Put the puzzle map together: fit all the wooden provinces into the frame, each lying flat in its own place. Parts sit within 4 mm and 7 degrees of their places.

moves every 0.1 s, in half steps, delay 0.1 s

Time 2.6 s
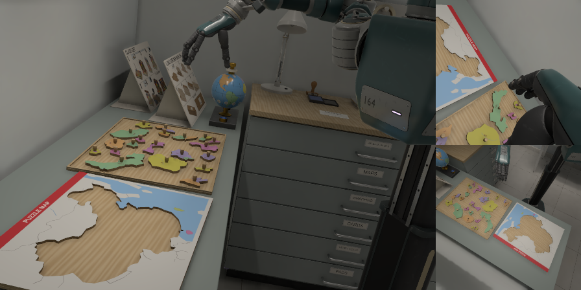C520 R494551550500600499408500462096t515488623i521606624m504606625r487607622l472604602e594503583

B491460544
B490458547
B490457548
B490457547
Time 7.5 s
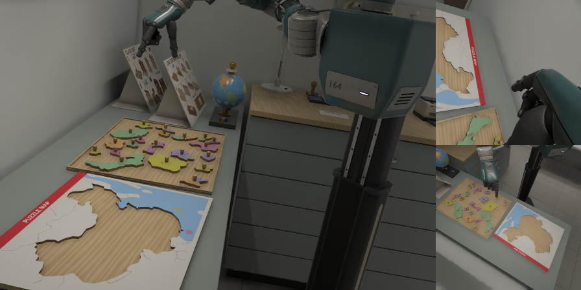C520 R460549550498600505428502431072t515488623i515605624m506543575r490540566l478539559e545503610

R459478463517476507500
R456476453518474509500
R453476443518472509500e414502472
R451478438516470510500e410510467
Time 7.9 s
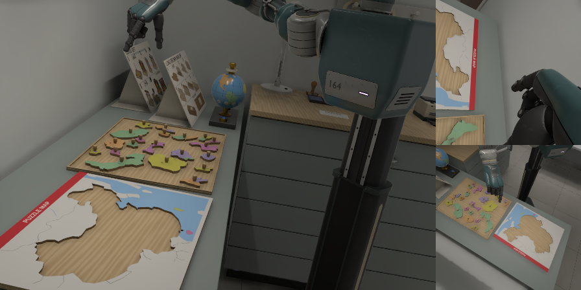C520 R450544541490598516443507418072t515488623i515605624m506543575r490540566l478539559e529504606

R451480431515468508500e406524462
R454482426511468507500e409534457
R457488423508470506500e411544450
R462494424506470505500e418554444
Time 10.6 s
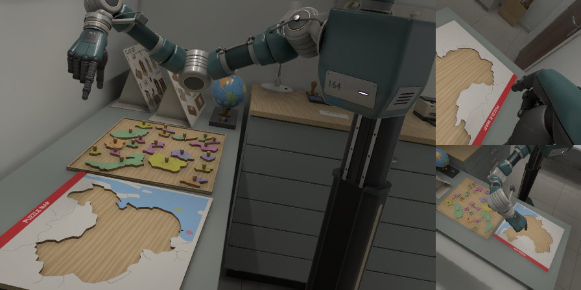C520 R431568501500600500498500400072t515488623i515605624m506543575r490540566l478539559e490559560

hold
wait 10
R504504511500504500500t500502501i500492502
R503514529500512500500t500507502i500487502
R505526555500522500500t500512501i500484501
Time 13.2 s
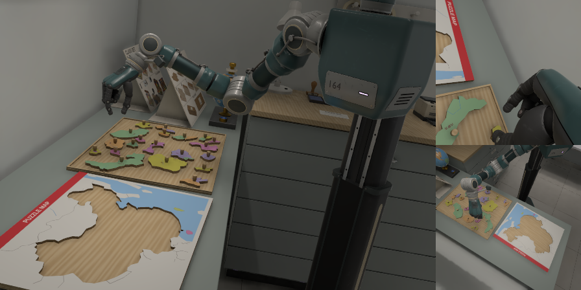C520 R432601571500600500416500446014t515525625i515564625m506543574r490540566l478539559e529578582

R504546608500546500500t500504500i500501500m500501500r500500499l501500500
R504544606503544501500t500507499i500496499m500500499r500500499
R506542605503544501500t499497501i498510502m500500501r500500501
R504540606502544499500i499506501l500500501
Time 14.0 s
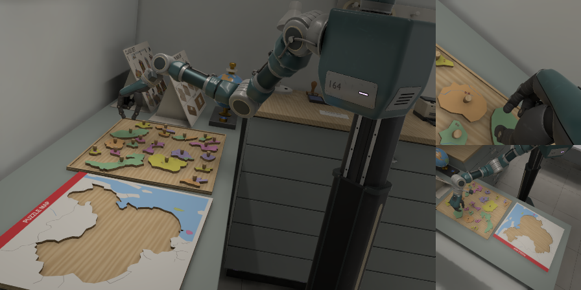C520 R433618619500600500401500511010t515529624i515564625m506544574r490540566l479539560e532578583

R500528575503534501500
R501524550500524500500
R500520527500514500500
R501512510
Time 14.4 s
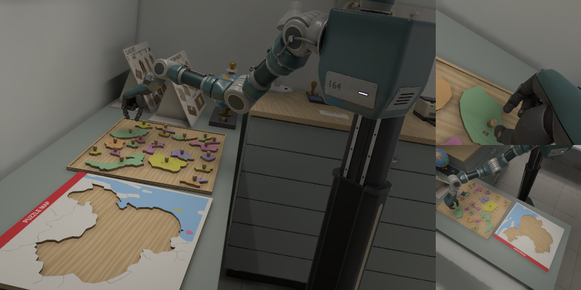C520 R433623632500600500404499530010t515529624i515564625m506544574r490540566l479539560e528576584

hold
hold
hold
hold
R499500496
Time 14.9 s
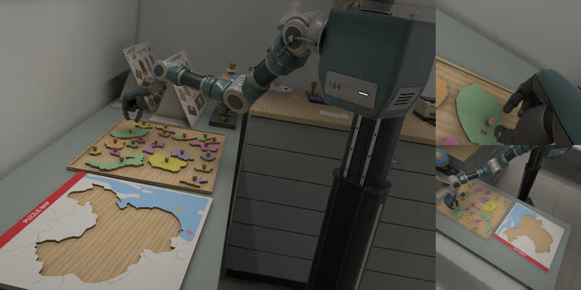C520 R433624632499600501405499530010t515529624i515564625m506544574r490540566l479539560e528576584

hold
hold
hold
R501520497
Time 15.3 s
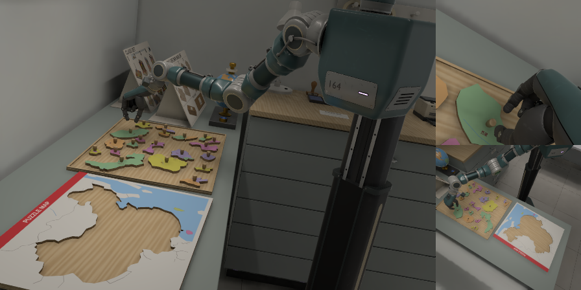C520 R433624632499600501405499530010t515529624i515564625m506544574r490540566l479539560e528576584

R499540498
R499544496
R501534496t500503500i500499500
R503520497t500505500i500497500
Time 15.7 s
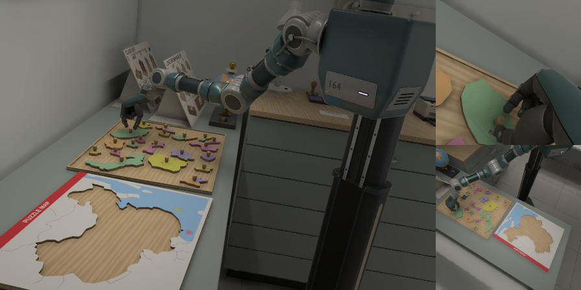C520 R432633632500600501405499530009t515530624i515564625m506544574r490540566l479539560e526576582

R504510499t500505500i500496500
Rt500504500
R501500497t500504500i501496500
Rt499500500i501496500
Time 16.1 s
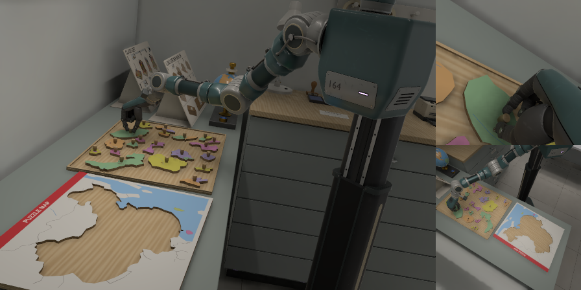C520 R433634632499600501405499530002t515534625i516560625m506544574r490540566l479539560e526576582

Rt500499500
Rt500505499m500500499l500500499
Rt501509497i500495498m500500497r500500497l500500498
Rl501500497
Rt501509498i501493498m500500497r500500497
Rm500500497r500500497l501501497
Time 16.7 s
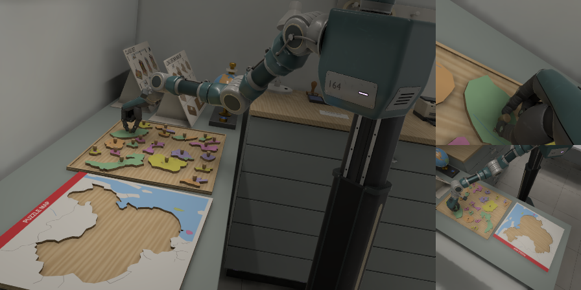C520 R432634632499600501405499530001t515536624i516559625m506544572r490540564l479539557e525576582

Rm500500497r500500497
Rm500500497r500500497l500500498
Rm500500497r500500497l500500498
hold
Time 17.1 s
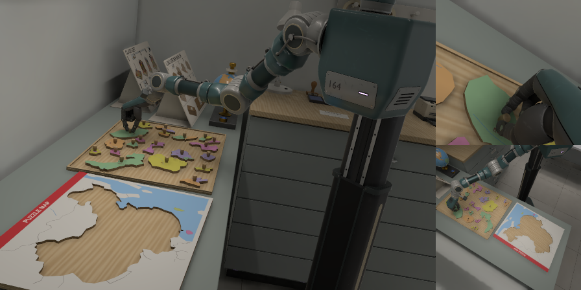C520 R432634632499600501405499530001t515536625i516559626m506544567r490540559l479540554e525576582

Rm500500497r500501498l500501499
R504498499
hold
Rt501507498r499502499l500501499
hold
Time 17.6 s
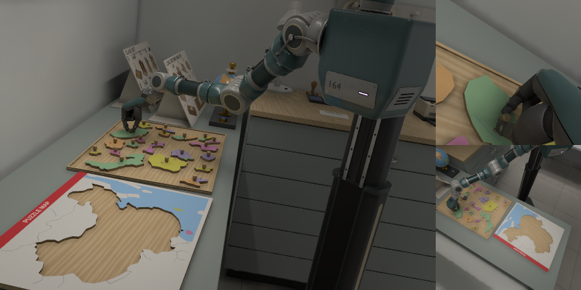C520 R433634632499600501405499530001t515536625i516559626m506544565r490542557l478541552e526576582

hold
R503488497
R503478497
R501464497
R501454496
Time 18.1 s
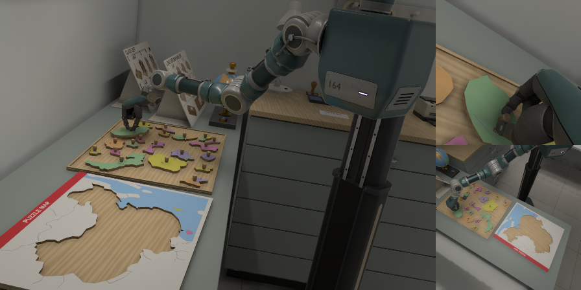C520 R433630632500600501405499530001t515536625i516559626m506544565r490542557l478541552e527576582

R503456484
R507466469
R511480440
R513492414500498500500
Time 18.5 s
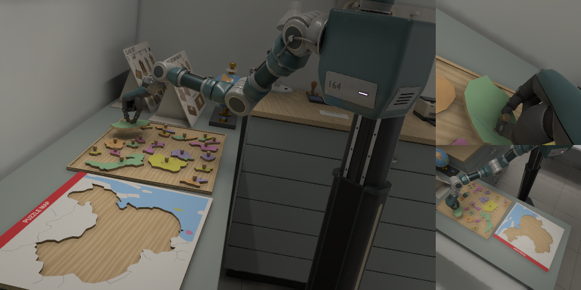C520 R434623625499600501405499530001t515536625i516559626m506544565r490542557l478541552e531579582

R517500394
R518500383499498498500
R518500377499496498500
R518500377e524538450
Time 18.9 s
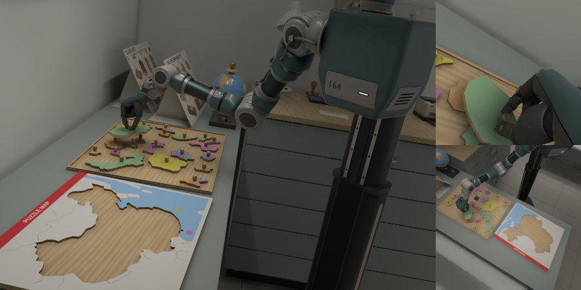C520 R437623601500600501404500528001t515536625i516559626m506544565r490542557l478541552e540589573

R518500377498498501500
R518500377498496501500
R519500379
R519500379499498498500
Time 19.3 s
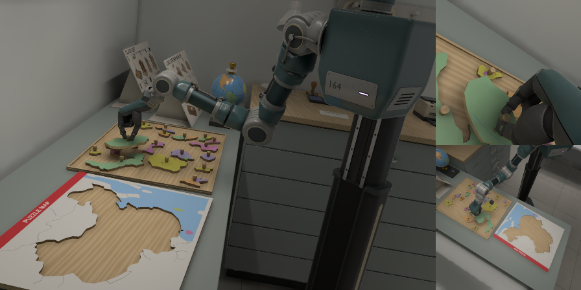C520 R441623574499600501403499526001t515536625i516559626m506544565r490542557l478541552e545596562

R519498379499498498500
R519500379499496498500
R518500377
R518500377500496500500
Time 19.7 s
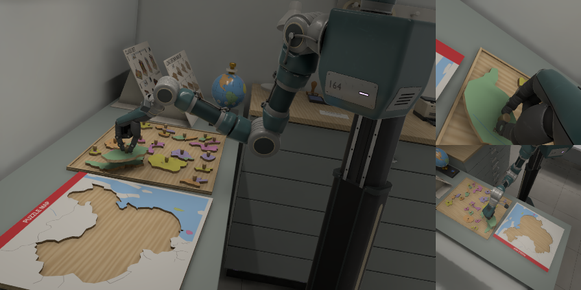C520 R445623548500600500403500524001t515536625i516559626m506544565r490542557l478541552e547601550

R519498379e501506470
R519498379e492500494
R519500381500496500500e486500490
R521500378e479502479
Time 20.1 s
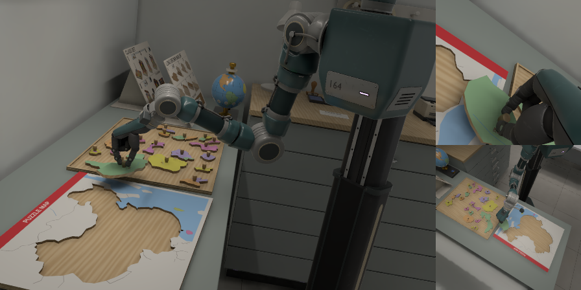C520 R449623521500600501402500522001t515536625i516559626m506544565r490542557l478541552e546602545

R520500376497498499500e475502472
R518498377497498499500e468500470
R519498379498496501500e466498465
R519498379500496500500e458494465
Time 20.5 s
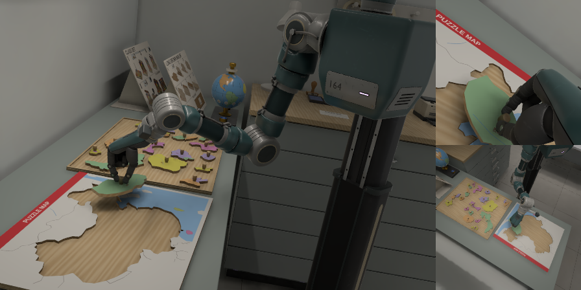C520 R453623495500600500402500520001t515536625i516559626m506544565r490542557l478541552e540602538

R521500378e460494452
R519498379500498500500e455492449
R521498378498496501500e447486452
R519496379498496501500e441478451
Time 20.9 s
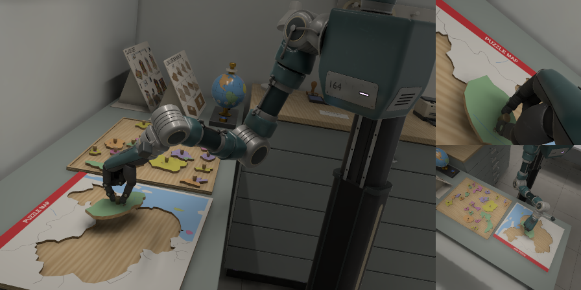C520 R457624468500600500402500518001t515536625i516559626m506544565r490542557l478541552e530600527

R521498378e442474443
R519498381497496499500e446470435
R519498393t502507498i501492497e453468437
R516498411e470472438
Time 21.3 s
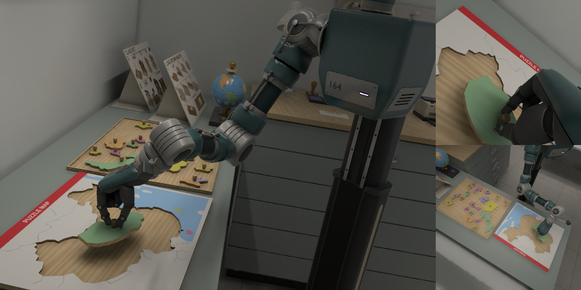C520 R461624443501600500401501516001t515536625i516559626m506544565r490542557l478541552e519593514

R512504438500498500500
R509508462
R505518484
R503524497
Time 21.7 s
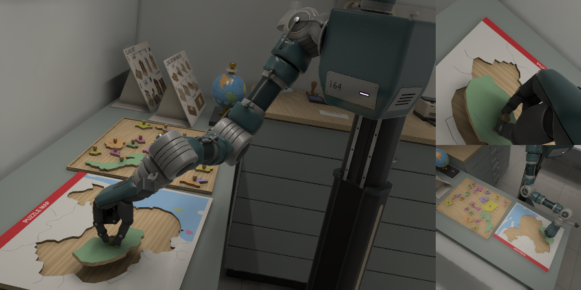C520 R462626433501600500401501515001t516536625i516559625m506544565r490542557l478541552e518591507

R501526502
R501520502
hold
hold
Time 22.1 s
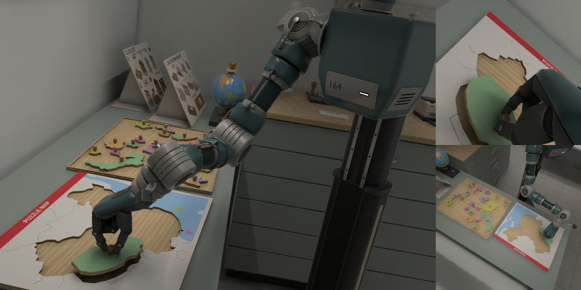C520 R462630434501600500401501515001t516536625i516559625m506544565r490542557l478541552e519592507

hold
hold
hold
R503500501
hold
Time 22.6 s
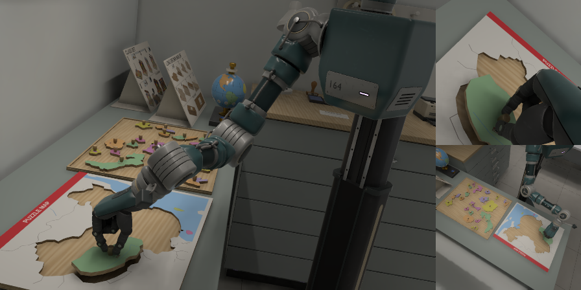C520 R462630434501600500401501515001t516536625i516559625m506544565r490542557l478541552e519592507

hold
hold
R502504499500494500500e490498507
R504510499501488497500e484496516
R504510501e483494514
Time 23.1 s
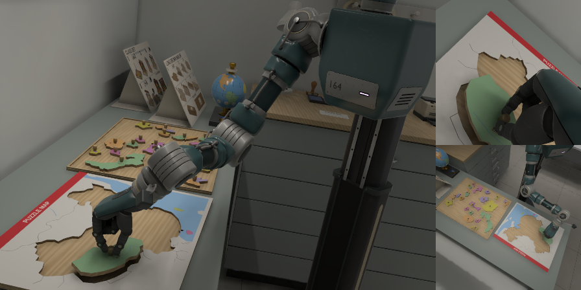C520 R462631434501600500401501512001t516536625i516559625m506544565r490542557l478541552e517592509

R504508499e487494506
R503506497
R505504494
R508504493
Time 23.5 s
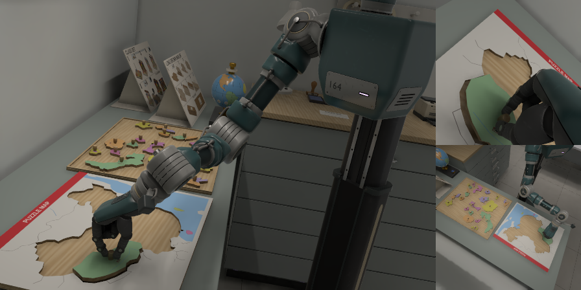C520 R462634433502600500400502510001t516536625i516559625m506544565r490542557l478541552e516591509

R508502493
R505502496
hold
hold
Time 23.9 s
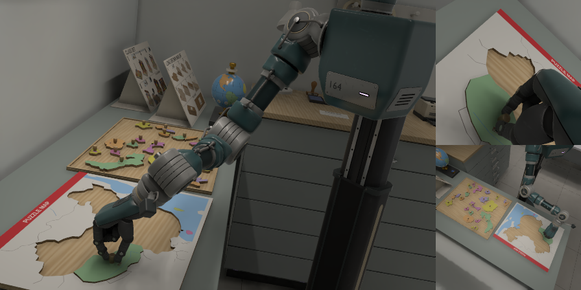C520 R463634432502600500400502509001t516535625i516559625m506544565r490542557l478541552e516591509

Rt500506498i501495498
R502498499t500502500i500498500
Rt500499500i500501500
R503496501i500501500
R503490501t500498500i500502500
R503480501t500498500i499502500
R502466499t500494500i499504500m500500502r500499501l500499501
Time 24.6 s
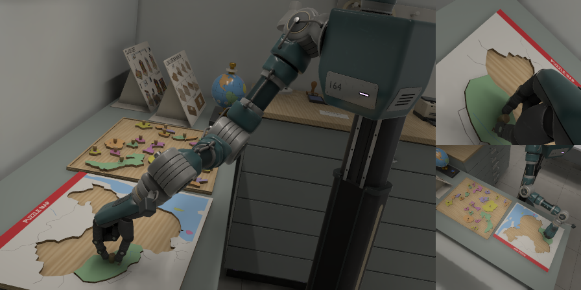C520 R463633433503600500400502510004t516533625i516561625m506544565r490542557l478541552e516591509

R503456501t500496500m500501503r500500502l500499504
R504460511500502500500m500500504r501497504
R503472529500506500500t499499499m500500504r500499506
R501486556500512500500m500501503l500500502
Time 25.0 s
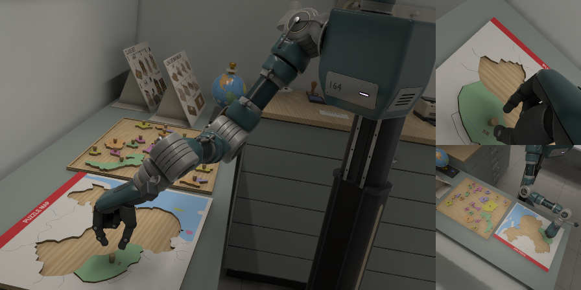C520 R463625434502600500401502511010t516529625i515564625m506544568r490540561l478540556e515591511

R500494580501516502500m500500502r500501503
R499498599501520502500m500500502r500500502l500500502e506512572
R500500609501524502500m500500502r500500502e508510579
R502500613501524502500m500500502e513508582
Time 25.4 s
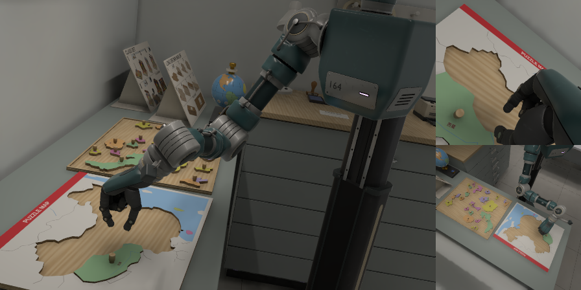C520 R462624452501600500403501523011t515528624i515565625m507544571r490540565l478540558e517594525

R504500614502524499500r500500501e517506581
R504498614502524499500m500500501l501499501
R504498614501524502500m500499501
R507500615501524502500
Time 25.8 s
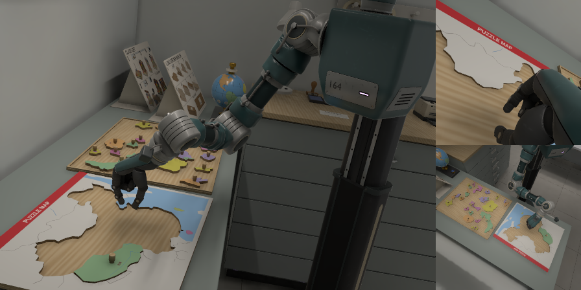C520 R463624477501600499409501541011t515528624i515565625m507544573r490540566l478540559e522595543

R509500617503524501500m500499501
R511498616503524501500e529486581
R511498616501524502500e532480582
R512498618501524502500
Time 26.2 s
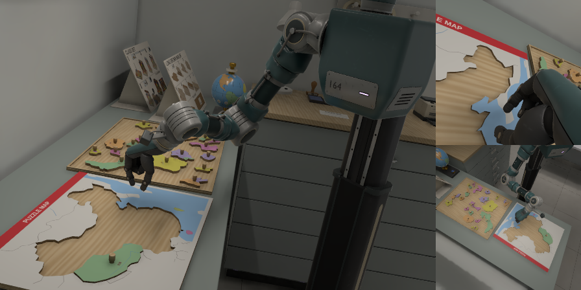C520 R464624503500600500417500556011t515528624i515565625m507543574r490540566l479539559e529592561

R516500617502524499500
R517500616502524499500
R518498618501524502500
R521498619501524502500e558468564
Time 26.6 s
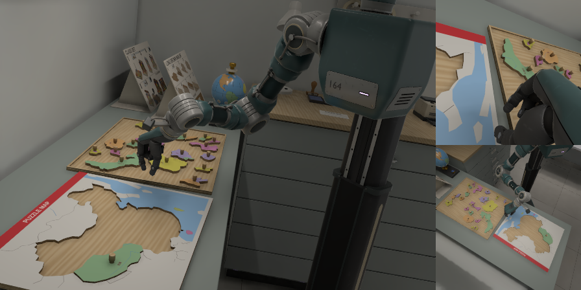C520 R467624528500600499429500570011t515528624i515565625m507543574r490540566l479539559e540587576

R522498619503524501500e558466557
R522500619503524501500e561470548
R524500616501524502500e563472539
R523504606501522502500
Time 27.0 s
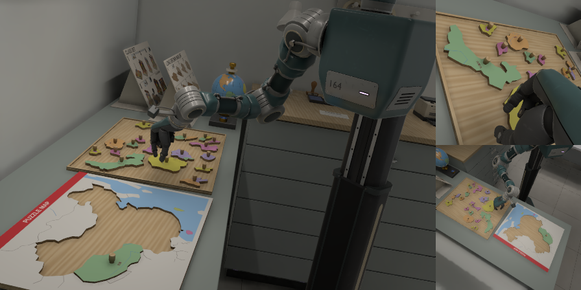C520 R471624555499600500442500582011t515528624i515565625m507543574r490540566l479539559e554580587

R517508589500518500500
R513514561502512499500
R507514536503506501500
R505508515
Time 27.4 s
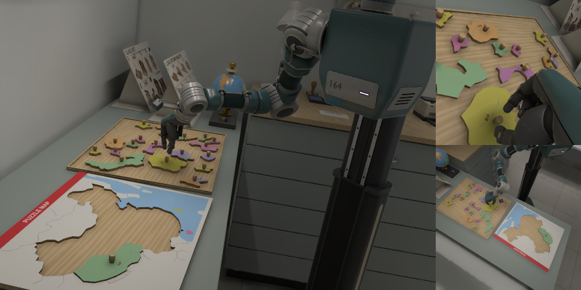C520 R474626572499600500452500588011t515528624i515565625m507543574r490540566l479539559e561578589

R503502501500502500500
hold
hold
hold
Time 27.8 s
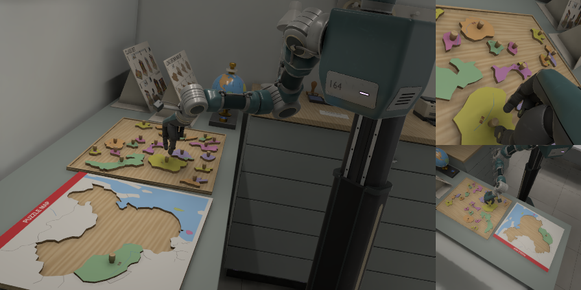C520 R474627573498600500453499588011t515528624i515565625m507543574r490540566l479539559e562578589

hold
R499500496
hold
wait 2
Re505512488
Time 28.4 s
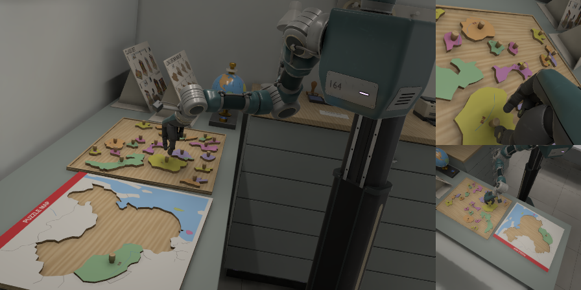C520 R474627573498600500453499588011t515528624i515565625m507543574r490540566l479539559e561578589

R501500497e518540459
Re527558431
R503500497e524562417
Re519558412
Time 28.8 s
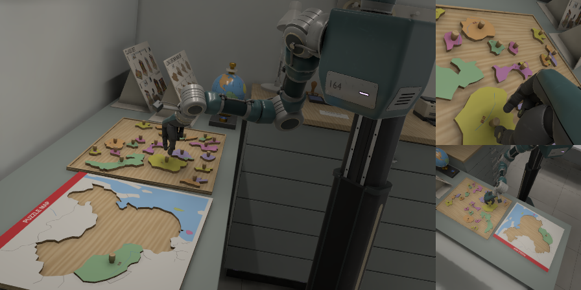C520 R474627572498600500453499588011t515528624i515565625m507543574r490540566l479539559e566589576

Re513552408
R501500497e506546406
R501502497e499540404
R501502497500500500500e494534408
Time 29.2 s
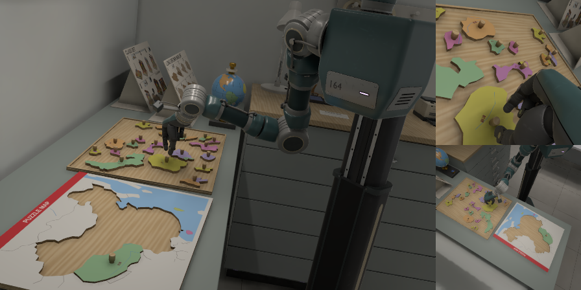C520 R474627572498600500453499588011t515528624i515565625m507543574r490540566l479539559e568599556

Re494518441
R502500499
R503498501502500499500
hold
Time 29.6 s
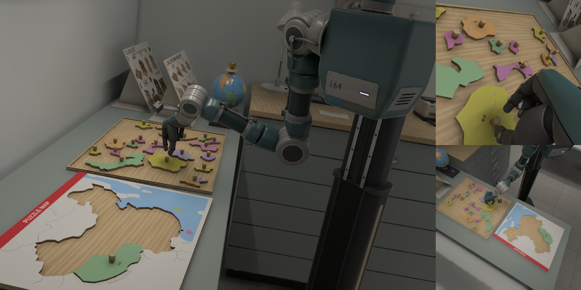C520 R474627573498600500453499588011t515528624i515565625m507543574r490540566l479539559e568601548

hold
R500508500
R499518503499500498500e500496519
R499526503e502490533
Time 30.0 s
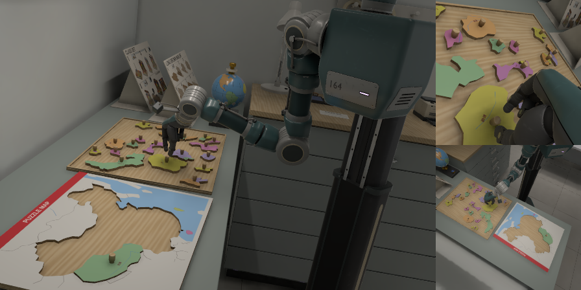C520 R474629573499600500453500588011t515528624i515565625m507543574r490540566l479539559e568601550

R499528503t500502500i500497500e506488538
R502522499t500504500i500495500e505490530
R501510497i501495500e501492523
R501504497t500504500i501494500e500496513
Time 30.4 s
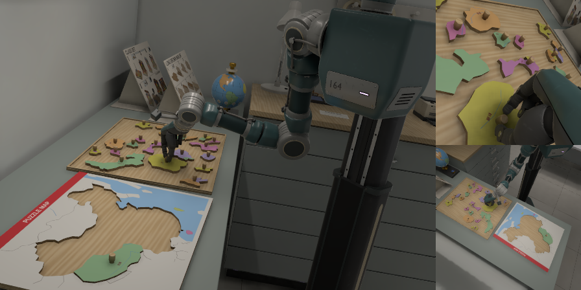C520 R474634573499600500453500588005t515531624i516560626m507543574r490540566l479539559e569599556

Rt500503500i501495500e500498506
Rt500503500i500496500
Rt500501500i500497499
Rt500505498i501493497m500500498r500500498l500500499
Rt500506498i501492497m500500497r500500497l501500497
